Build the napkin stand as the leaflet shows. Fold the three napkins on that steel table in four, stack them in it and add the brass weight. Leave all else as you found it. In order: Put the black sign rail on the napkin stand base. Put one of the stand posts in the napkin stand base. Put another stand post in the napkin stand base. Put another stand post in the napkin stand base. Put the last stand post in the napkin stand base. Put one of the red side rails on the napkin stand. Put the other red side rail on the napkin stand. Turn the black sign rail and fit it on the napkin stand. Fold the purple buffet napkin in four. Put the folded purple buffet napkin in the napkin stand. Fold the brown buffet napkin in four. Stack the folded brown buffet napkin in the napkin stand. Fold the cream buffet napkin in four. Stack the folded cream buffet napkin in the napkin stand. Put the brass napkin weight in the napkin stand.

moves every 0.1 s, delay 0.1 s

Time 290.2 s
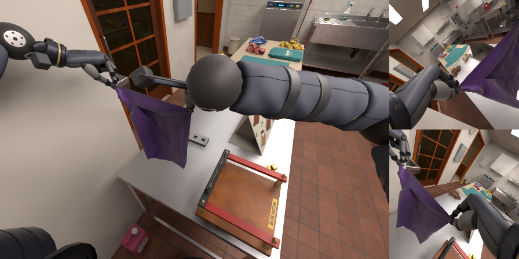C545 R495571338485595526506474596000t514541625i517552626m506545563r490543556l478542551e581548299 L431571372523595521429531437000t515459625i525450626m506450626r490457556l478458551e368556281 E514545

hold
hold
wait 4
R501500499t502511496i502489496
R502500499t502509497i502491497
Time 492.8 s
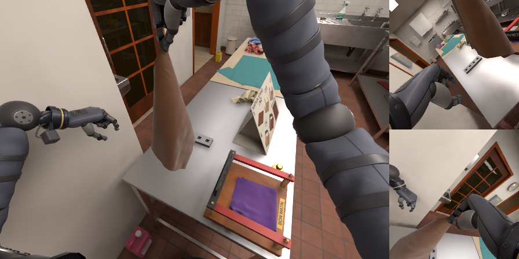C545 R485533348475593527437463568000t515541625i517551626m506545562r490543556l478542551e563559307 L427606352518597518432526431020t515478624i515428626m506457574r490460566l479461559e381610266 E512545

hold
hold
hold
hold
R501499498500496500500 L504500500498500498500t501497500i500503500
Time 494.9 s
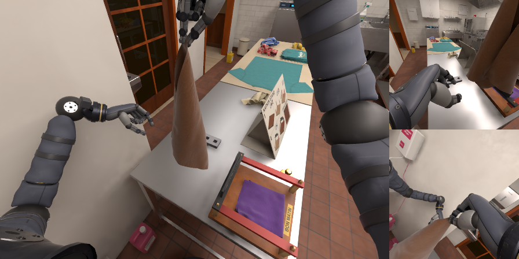C545 R494529340459591503409459505000t514541625i517551626m506545562r490543556l478542551e570555303 L456604354566571475448519416016t515475624i515432625m506457574r490460567l479461559e392616281 E514545

R502499497500488500500e501488499 L510501500487495489500
R502498497500489500500e502487498 L510501501488495489500
R503498497500489500500e500487498 L510501501488496489500
R503498497499489500500e497486499 L511501500488496489500
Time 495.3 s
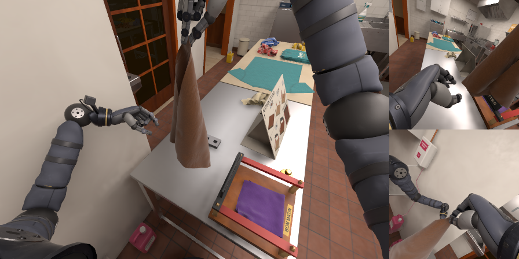C545 R495528339459591495410458489000t514541625i517551626m506545562r490543556l478542551e569551303 L461605354578554469457510410016t515475624i515432625m506457574r490460567l479461559e396620279 E514545

R502498498499489501500e496487499 L510501501488495489500
R501498498500491500500 L508501501490496491500
R501499498500494500500e497493499 L505501500493497494500
R501499498500497500500 L503500499497499497500
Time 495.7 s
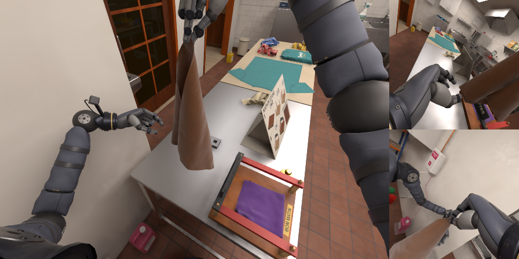C545 R496528338459591489412458476000t514541625i517551626m506545562r490543556l478542551e568546302 L465604354587536466463501407016t515475624i515432625m506457574r490460567l479461559e400624278 E514545

L501500499499500499500
R500500500
L500500500
hold
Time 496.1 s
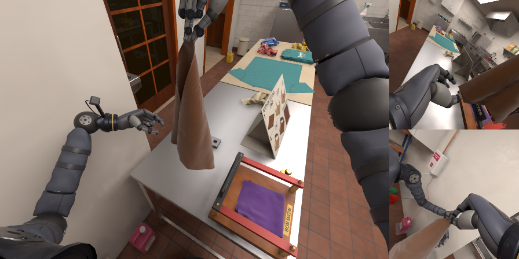C545 R496528338459591488413458475000t514541625i517551626m506545562r490543556l478542551e567545302 L466604354588534466464500407016t515475624i515432625m506457574r490460567l479461559e401624277 E514545

hold
hold
hold
hold
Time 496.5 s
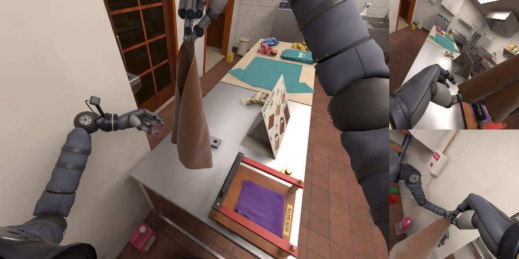C545 R496528338460591488413458475000t514541625i517551626m506545562r490543556l478542551e567545302 L466604354588534466464500407016t515475624i515432625m506457574r490460567l479461559e401624277 E514545

hold
hold
L501500500
hold
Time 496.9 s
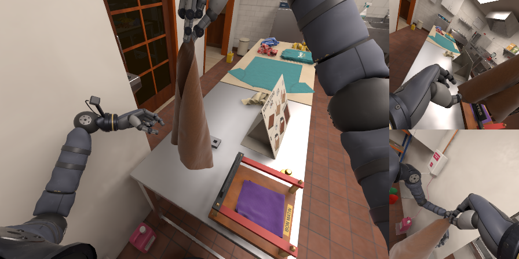C545 R496528338460591488413458475000t514541625i517551626m506545562r490543556l478542551e567545302 L466604354588534466464500407016t515475624i515432625m506457574r490460567l479461559e401624277 E514545

hold
hold
hold
hold
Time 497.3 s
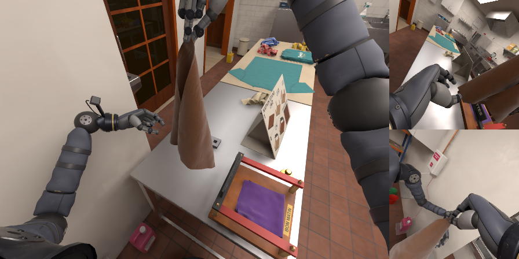C545 R496528338460591488413458475000t514541625i517551626m506545562r490543556l478542551e567545302 L466604354588534466464500407016t515475624i515432625m506457574r490460567l479461559e401624277 E514545

hold
hold
hold
hold
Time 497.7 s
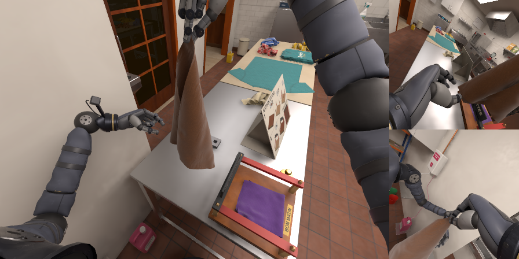C545 R496528338460591488413458475000t514541625i517551626m506545562r490543556l478542551e567545302 L466604354588534466464500407016t515475624i515432625m506457574r490460567l479461559e401624277 E514545

hold
hold
hold
hold
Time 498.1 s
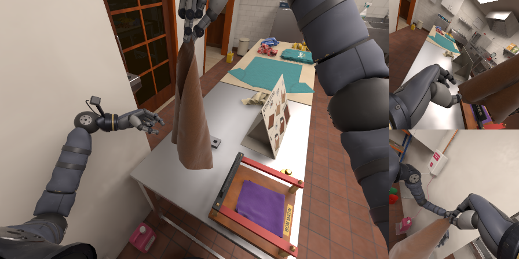C545 R496528338460591488413458475000t514541625i517551626m506545562r490543556l478542551e567545302 L466604354588534466464500407016t515475624i515432625m506457574r490460567l479461559e401624277 E514545

hold
R500500500500503500500 L499502498500498500500t500505500i499495500
R500499501500507500500 L497504496500497499500
R500499502500512501500 L495507494500496498500i500496500
R500498502501516501500 L493509493500495498500
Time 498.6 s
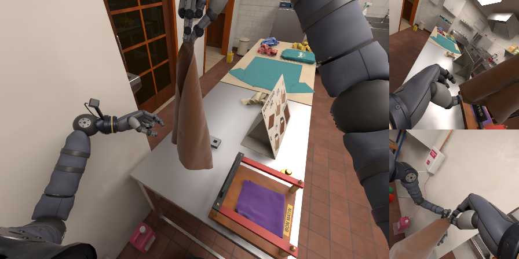C545 R496527338459591491411458482000t514541625i517551626m506545562r490543556l478542551e569545302 L465606353589533469467500406022t515479624i515427625m506457574r490460567l479461559e401625275 E514545

R500498502501517500500 L493510492500494498500
R500498502500517500500 L493510492500493498500
R499499503500518500500e520499494 L492511492499494498500
R499498503500518500500 L493511492499494498500
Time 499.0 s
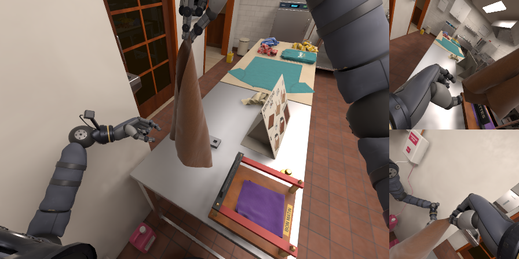C545 R496527340458591502410458505000t514541625i517551626m506545562r490543556l478542551e577548301 L462610350593530477476501403023t515480624i515427625m506457574r490460567l479461559e402628266 E514545

R500498503500517501500 L494510492500494498500
R500498502500517501500 L495510492500494498500
R499498503500517500500 L497510492499494498500
R499498503500517500500 L498510492499494498500
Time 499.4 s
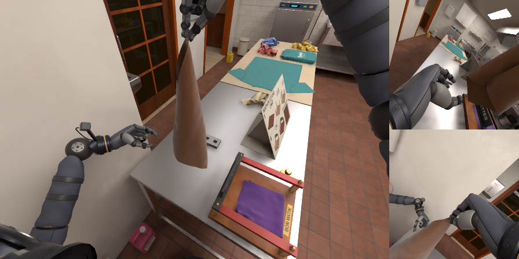C545 R496526342459590512413457525000t514541625i517551626m506545562r490543556l478542551e584547298 L460614348595528484484501401023t515480624i515427625m506457574r490460567l479461559e404631257 E514545

R499499503500517500500 L499510491500493498500
R500498503501518500500 L501511490500493499500
R500498503501517500500 L504511489500493499500
R500498503500517500500 L505511489500493499500
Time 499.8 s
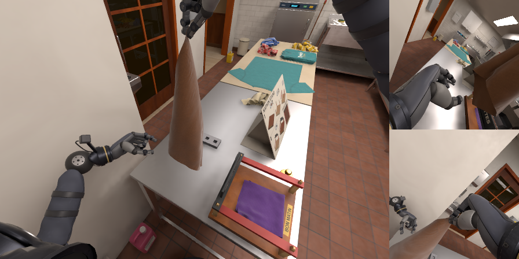C545 R495526344464590524424457549000t514541625i517551626m506545562r490543556l478542551e588542295 L460619344597525495495500400023t515480624i515427625m506457574r490460567l479461559e407633247 E514545

R500498503500518500500e502482494 L506511489500493499500
R499498504500518500500 L508511489500493499500
R499499504500517500500 L509511488500493499500
R500499503500517500500 L509511489500493499500
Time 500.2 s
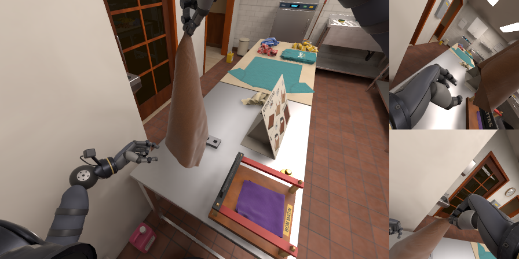C545 R496525346471590531438457565000t514541625i517551626m506545562r490543556l478542551e589536293 L462623340597524505505500400023t515480624i515427625m506457574r490460567l479461559e414635236 E514545

R500498504500517500500 L509511489500493499500e511497476
R500498504500517500500 L509511489500493499500e502493475
R499499504500518500500 L508511488500493499500e499492476
R499498503500517500500 L508511489500493499500e499492478
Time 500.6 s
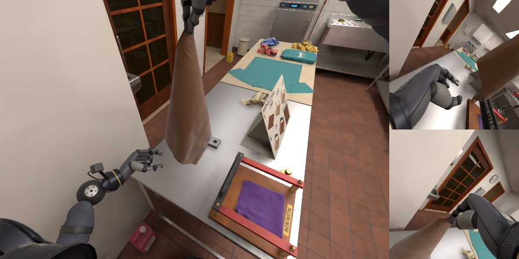C545 R496524348481590538459457581000t514541625i517551626m506545562r490543556l478542551e586529292 L466629335596522516517500401023t515480624i515427625m506457574r490460567l479461559e418634226 E514545

R499498503500513500500 L507508491500494499500e499493483
R500499503500510500500 L505506493500496499500e499495488
Le500497494
R501500500500502500500
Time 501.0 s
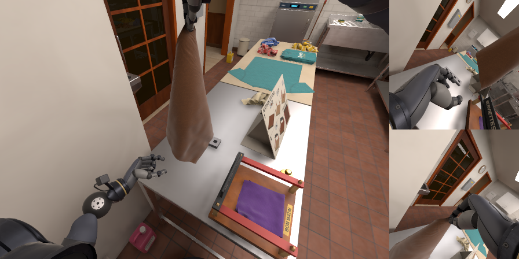C545 R496524349488590541475457587000t514541625i517551626m506545562r490543556l478542551e581524292 L469632332595521524524500403023t515480624i515427625m506457574r490460567l479461559e418630218 E514545

R501500500
hold
hold
hold
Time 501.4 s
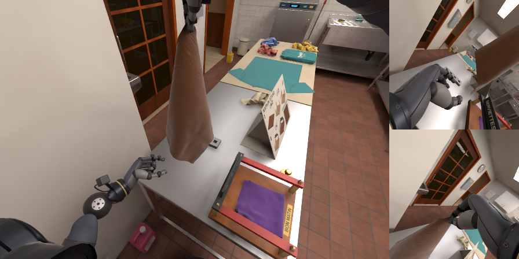C545 R496524349488590541475457587000t514541625i517551626m506545562r490543556l478542551e581524291 L469632332595521524524500403023t515480624i515427625m506457574r490460567l479461559e418630218 E514545

hold
hold
hold
hold
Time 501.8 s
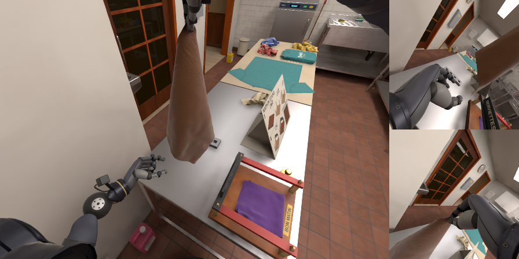C545 R496524349488590541475457587000t514541625i517551626m506545562r490543556l478542551e581524291 L469632332595521524524500403023t515480624i515427625m506457574r490460567l479461559e418630218 E514545

hold
hold
hold
R500500499
